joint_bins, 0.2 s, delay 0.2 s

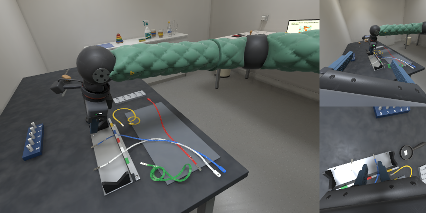R joints 80 23 -78 86 -118 81 2, 936 20 123, 39 9 -92, 81 -51 30, 30. L joints 9 35 11 139 -108 56 -32, 627 266 269, 71 -70 -7, -67 -64 -37, 110. Torso joints 573. Base. Camera 516 231 426, 51 -68 -52, -83 -56 -8

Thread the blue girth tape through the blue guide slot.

127 132 128 136 117 124 135 68 128 128 128 128 128 128 128 255 128 128 128 128
